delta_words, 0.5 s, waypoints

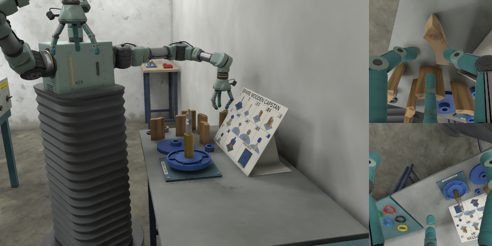R -377 113 1202, 0 100 0, 74 0 67, 142, tips 0 -82 147, 71 41 147, -71 41 147. L 191 462 1753, -3 100 0, 92 3 -40, 44, tips 0 30 146, 26 -15 147, -26 -15 147. Base. Camera 599, 0 30 95, 100 0 0

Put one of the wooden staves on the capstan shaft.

R right 0 L right 4 down 9 away 6 cw 6 tipleft 1 open 1t500500500i500500500m500500500 B500500500
